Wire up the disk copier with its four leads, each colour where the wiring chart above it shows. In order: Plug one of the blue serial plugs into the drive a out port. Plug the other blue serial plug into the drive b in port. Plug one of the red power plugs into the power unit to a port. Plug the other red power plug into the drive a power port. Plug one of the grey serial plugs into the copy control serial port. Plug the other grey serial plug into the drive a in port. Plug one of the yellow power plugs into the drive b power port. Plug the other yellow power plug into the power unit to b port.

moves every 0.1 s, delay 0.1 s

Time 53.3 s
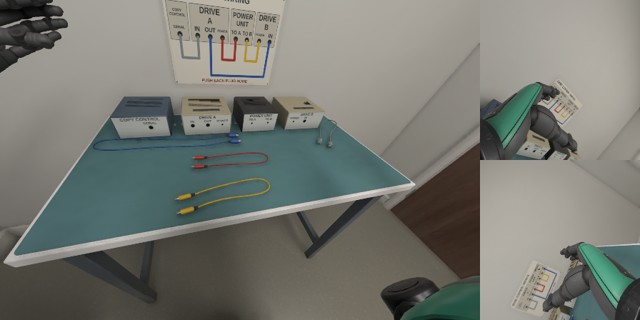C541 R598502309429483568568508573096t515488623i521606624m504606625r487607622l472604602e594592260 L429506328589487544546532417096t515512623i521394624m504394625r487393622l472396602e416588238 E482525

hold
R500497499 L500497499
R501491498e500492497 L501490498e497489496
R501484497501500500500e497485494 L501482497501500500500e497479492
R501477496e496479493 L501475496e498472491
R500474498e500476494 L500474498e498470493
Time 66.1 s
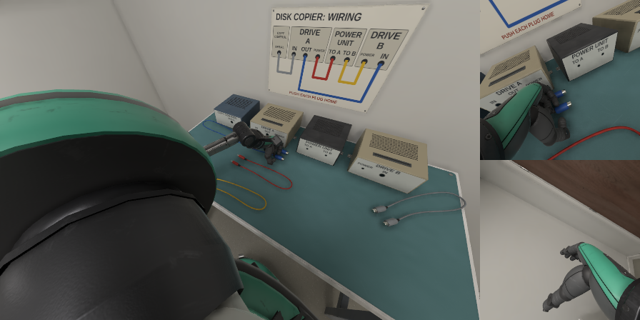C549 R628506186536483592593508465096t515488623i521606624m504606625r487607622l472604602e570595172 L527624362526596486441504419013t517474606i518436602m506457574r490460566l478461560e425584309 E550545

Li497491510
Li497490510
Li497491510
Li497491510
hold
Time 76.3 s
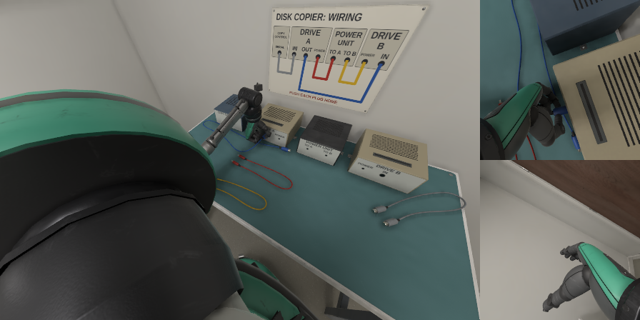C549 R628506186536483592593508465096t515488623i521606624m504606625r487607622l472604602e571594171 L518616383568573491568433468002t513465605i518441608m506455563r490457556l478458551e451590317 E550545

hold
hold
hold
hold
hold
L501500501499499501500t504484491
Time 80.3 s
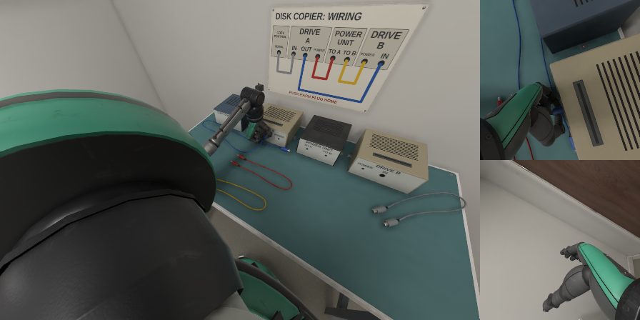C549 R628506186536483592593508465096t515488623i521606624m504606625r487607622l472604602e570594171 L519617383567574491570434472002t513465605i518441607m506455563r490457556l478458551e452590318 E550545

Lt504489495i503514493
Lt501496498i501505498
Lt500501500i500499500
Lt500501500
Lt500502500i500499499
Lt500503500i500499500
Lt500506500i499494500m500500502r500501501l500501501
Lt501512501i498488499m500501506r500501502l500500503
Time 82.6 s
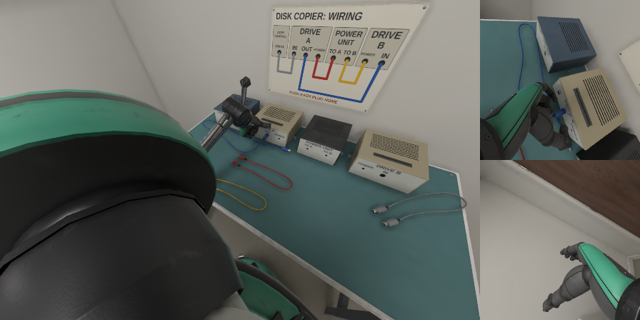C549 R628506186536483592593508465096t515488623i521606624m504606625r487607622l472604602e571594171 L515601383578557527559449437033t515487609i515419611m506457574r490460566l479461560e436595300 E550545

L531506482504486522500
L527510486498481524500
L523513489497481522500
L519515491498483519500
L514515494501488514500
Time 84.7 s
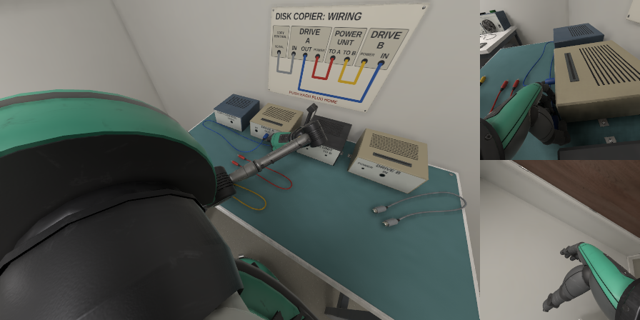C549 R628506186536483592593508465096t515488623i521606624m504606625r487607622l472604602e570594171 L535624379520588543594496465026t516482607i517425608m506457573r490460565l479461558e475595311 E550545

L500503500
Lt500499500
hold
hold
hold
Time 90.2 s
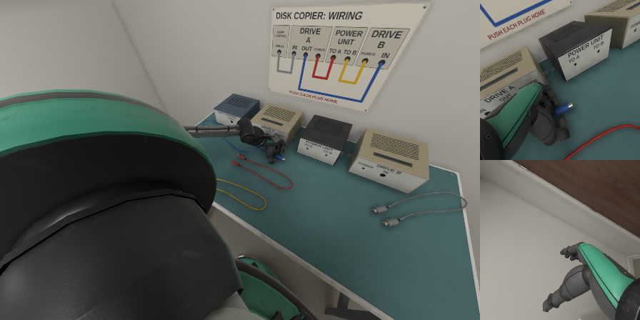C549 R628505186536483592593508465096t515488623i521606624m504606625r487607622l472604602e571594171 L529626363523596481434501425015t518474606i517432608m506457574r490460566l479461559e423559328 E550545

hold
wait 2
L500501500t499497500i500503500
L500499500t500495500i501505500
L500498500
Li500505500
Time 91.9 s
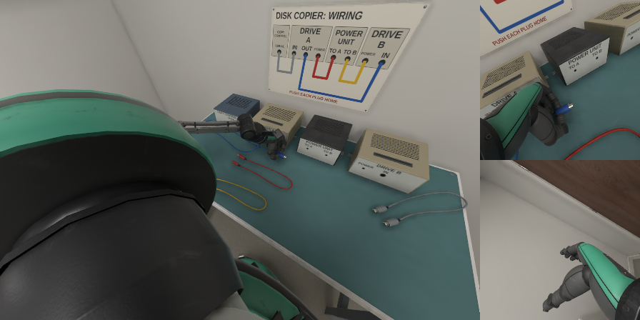C549 R628505186536483592593508465096t515488623i521606624m504606625r487607622l472604602e571594171 L531618360523595481435501424003t518467605i519441607m506456570r490460562l479461556e423556329 E550545

L518475478491485509500m500500497r500500497l500499498
L520479478487484513500m500500497r500499497l500500498
L521483478482486515500
L522488479478487515500m500500497r500499498l500499498
L523491479476488515500
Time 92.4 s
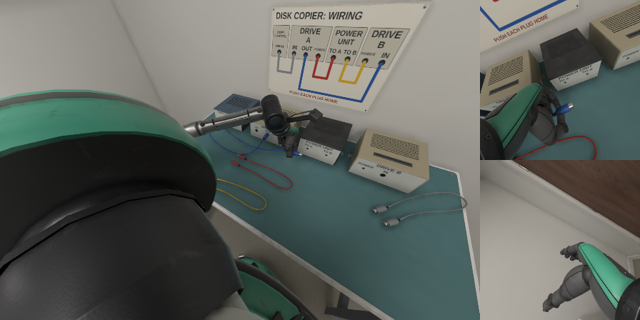C549 R628505186536483592593508465096t515488623i521606624m504606625r487607622l472604602e571594171 L540607348511592463459470414002t518466606i518441608m507456565r490459558l479460553e444571332 E550545

L524494479475489512500
L526497479476488509500m500499499r500499499l500499499
L528500478479484506500
L530502477484481503500
L531504476491478500500m500499500r499498499
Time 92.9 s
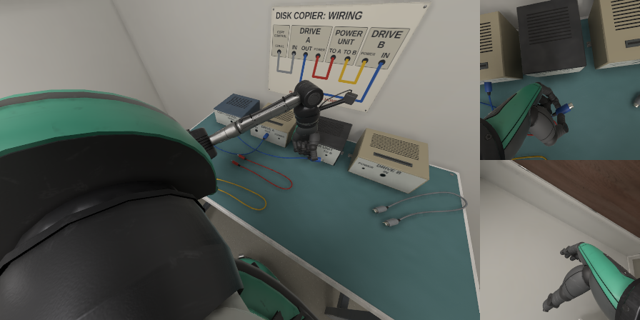C549 R628505186536483592593508465096t515488623i521606624m504606625r487607622l472604602e571594171 L553604336509572431485433428003t518466606i518441608m507456563r490458556l478458551e464577331 E550545

L532505476498476499500
L532506477504475499500e516510488
L531506479508474500500
L530506481511474502500
L530507482512474503500
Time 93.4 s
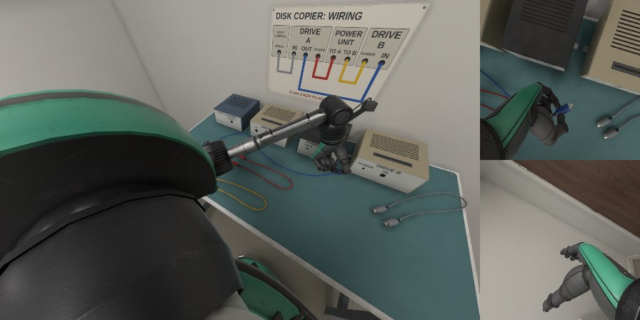C549 R628505186536483592593508465096t515488623i521606624m504606625r487607622l472604602e571594171 L571607325540570440516431430003t518466606i518441608m506455563r490457555l478458551e476583325 E550545

L531508483513474504500
L531509484512474506500
L531509486510473506500
L531509488508474505500
L528509493505477503500
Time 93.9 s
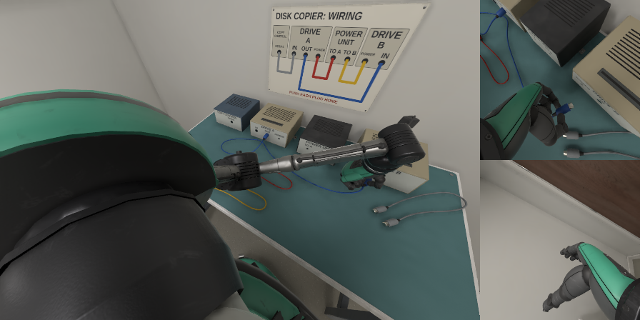C549 R628506186536483592593508465096t515488623i521606624m504606625r487607622l472604602e570594171 L589612317552583480556449435003t518466606i518441608m506455563r490457555l478458551e497584314 E550545

L523509498503481501500
L517509503501487500500
L512507506500492499500e512490496
L506504505e506494501
hold
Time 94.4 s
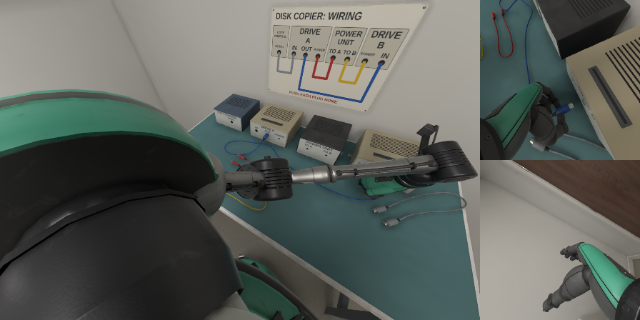C549 R628506186536483592593508465096t515488623i521606624m504606625r487607622l472604602e570594171 L601617318553585501575453453003t518466606i518441608m506455563r490457555l478458551e511579305 E550545

hold
L500499500
hold
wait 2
L503498504501503499500
L505497508502506498500
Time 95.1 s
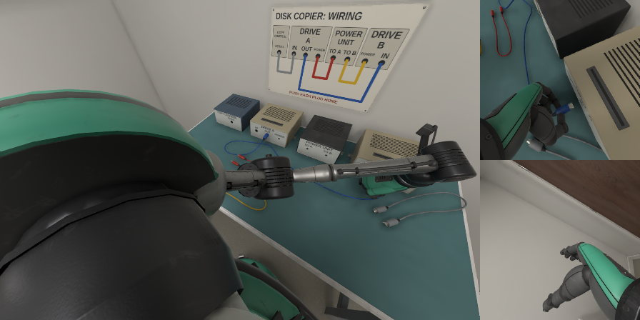C549 R628506186536483592593508465096t515488623i521606624m504606625r487607622l472604602e570594171 L601618318553585501575453454003t518466606i518441608m506455563r490457555l478458551e512578305 E550545

L505498508502505499500
L504499505
L503500503
L502500503
L502499504
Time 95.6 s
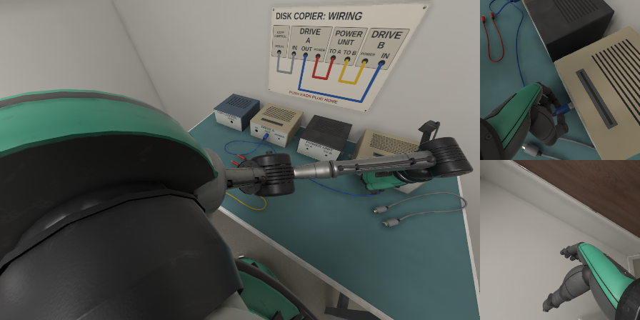C549 R628506186536483592593508465096t515488623i521606624m504606625r487607622l472604602e570594171 L603617321554584499572453448003t518466606i518441608m506455563r490457555l478458551e512577306 E550545

L503499505
L503499505
L503498505
L502499505
L502499504
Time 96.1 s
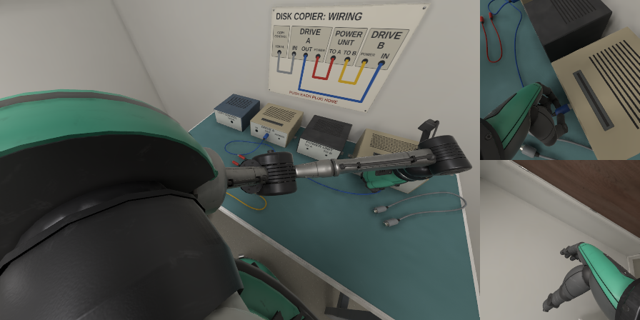C549 R628505186536483592593508465096t515488623i521606624m504606625r487607622l472604602e571594171 L605617323554584499572453448003t518466606i518441608m506455563r490457555l478458551e513576307 E550545

L502499504
hold
hold
L502499505499498500500
L503499506499497501500
L504499508499497501500
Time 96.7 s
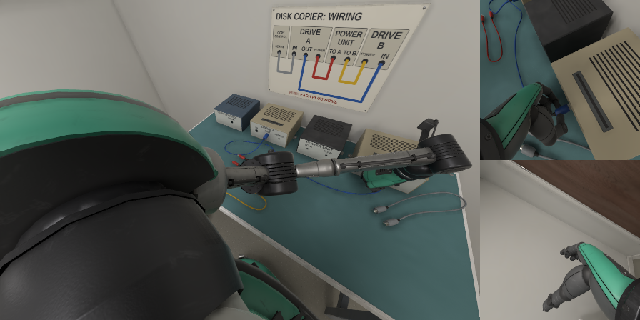C549 R628505186536483592593508465096t515488623i521606624m504606625r487607622l472604602e571594171 L605617323554584499573453450003t517466606i518441608m506455563r490457555l478458551e514576307 E550545

L504499510e505491504
L505499511500499500500e504490506
L504500509e504491505
L504500509
hold
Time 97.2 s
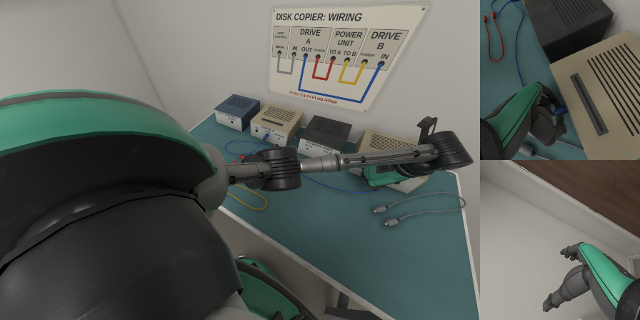C549 R628506186536483592593508465096t515488623i521606624m504606625r487607622l472604602e571595172 L606617325553585500574453452003t516466605i518441608m506455563r490457555l478458551e516573308 E550545

hold
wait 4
L501500503
L499500498
L499500497
hold
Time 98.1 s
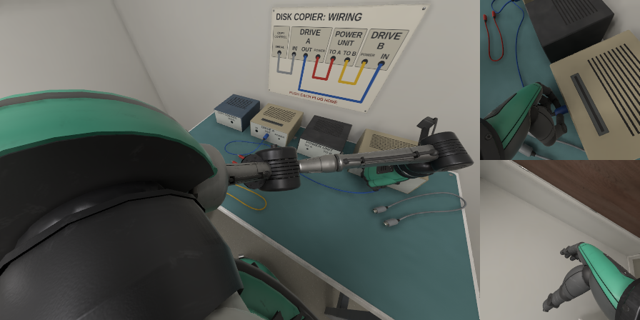C549 R628506186536483592593508465096t515488623i521606624m504606625r487607622l472604602e570595171 L605617324554584500574453452003t517466606i518441608m506455563r490457555l478458551e515573308 E550545

hold
hold
hold
hold
Lt501491496i502510495
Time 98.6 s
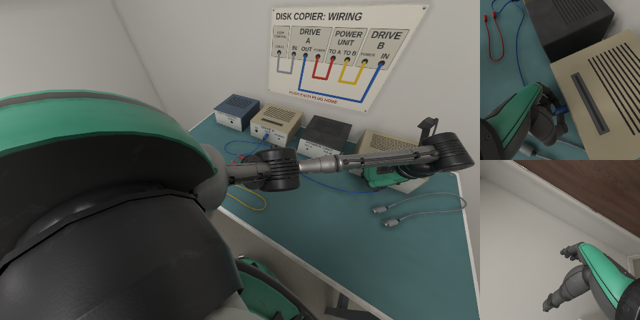C549 R628506186536483592593508465096t515488623i521606624m504606625r487607622l472604602e570594171 L605617323554584500574453452003t517466606i518441608m506455563r490457555l478458551e515573307 E550545

Lt499500500i500501500
Lt500501500i500499500
Lt500502500i500499500
Lt500503500i500499499
Lt500503501i500498500
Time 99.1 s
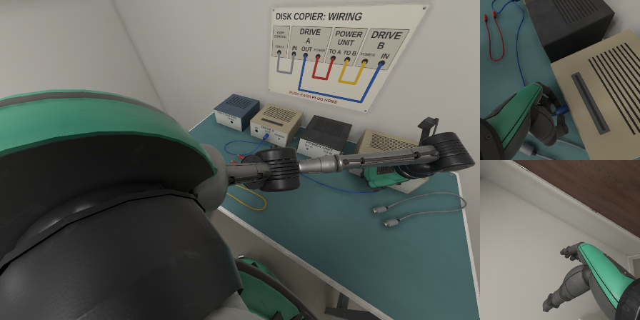C549 R628506186536483592593508465096t515488623i521606624m504606625r487607622l472604602e570595171 L605617323553584500574453452006t517468606i518439609m506455563r490457555l478458551e515573308 E550545

Lt500507500i499492499m500501504r500502504l500501503
Lt500505500i499491499m500502507
Li499495500m500502507r500502507l501502506
Li500499500m500500506r500500504l500501503
L496494499i500502500m500500504r500500504l501501505
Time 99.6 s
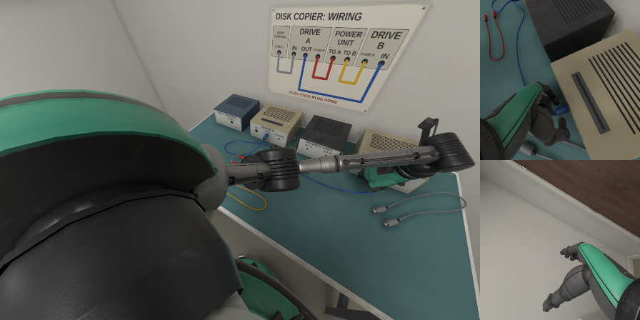C549 R628506186536483592593508465096t515488623i521606624m504606625r487607622l472604602e570595171 L605617323553584500574453452016t517475606i517431608m506457571r490459562l478460556e515573307 E550545

L490485497m500500503l501501503
L484477497502503499500i500501500r500500502
L480473497505510498500r500500502
L478473498509517497500
L478475499513522495500r500501501e468505527
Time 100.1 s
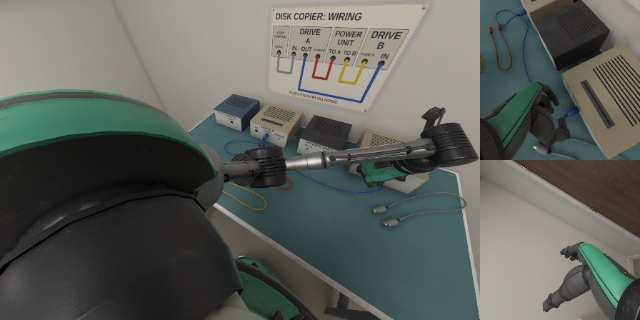C549 R628506186536483592593508465096t515488623i521606624m504606625r487607622l472604602e570595171 L598606322556583499568454442015t517475606i517432608m506457574r490459565l479461559e509576312 E550545

L478476500515525494500
L478478501516526494500
L479478502516525494500
L479478502516524493500
L477477503515524492500e452488525
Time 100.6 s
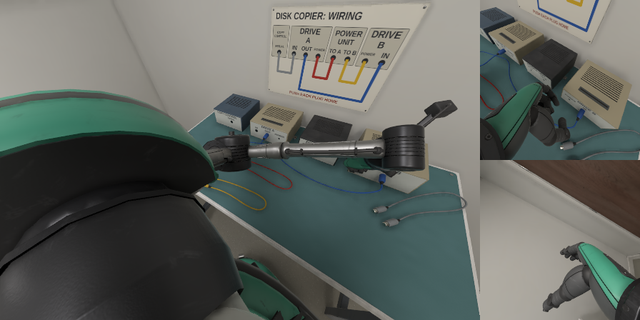C549 R628506186536483592593508465096t515488623i521606624m504606625r487607622l472604602e570594171 L585592322565576495524474406015t517475606i517432608m506457574r490460566l479461559e484576329 E550545

L475476505514524491500e446483525
L471474509511523491500
L467473513507521492500
L467476520499516495500
L469484529487508501500
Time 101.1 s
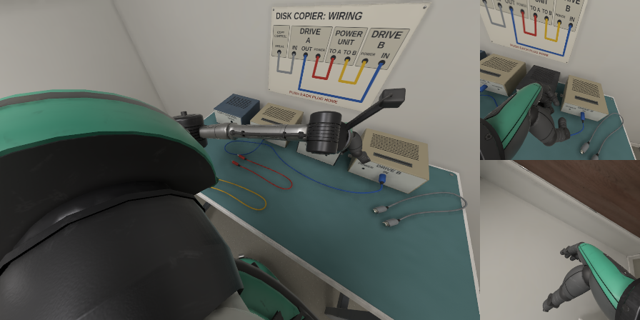C549 R628505186536483592593508465096t515488623i521606624m504606625r487607622l472604602e571594171 L571579326571569483485491402015t517475606i517432608m506457574r490460566l479461559e459567338 E550545

L476493537481502506500
L484503540480499508500
L489508537483502506500
L491507530489506503500
L493504520494506500500
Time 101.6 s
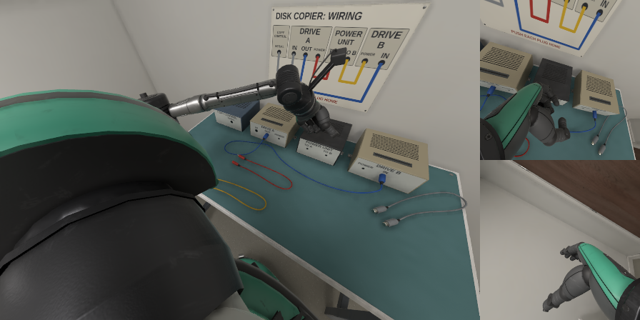C549 R628506186536483592593508465096t515488623i521606624m504606625r487607622l472604602e570594171 L560579344562566458481461410015t517475606i517432608m506457574r490460566l479461559e441553340 E550545

L497501509e496494500
hold
hold
hold
hold
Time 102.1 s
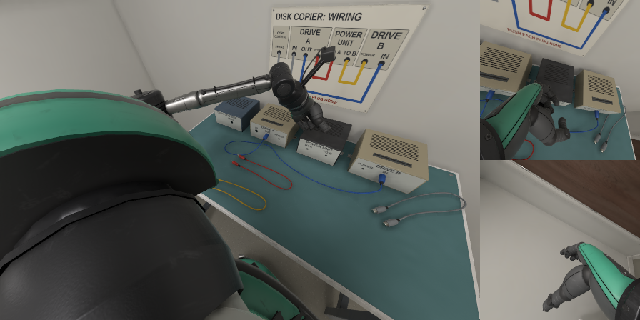C549 R628506186536483592593508465096t515488623i521606624m504606625r487607622l472604602e570595171 L559580347561564453477458412015t517475606i517432608m506457574r490460566l479461559e439551340 E550545

hold
B500502503
B501508511
B501516523
B501524535
B501532547
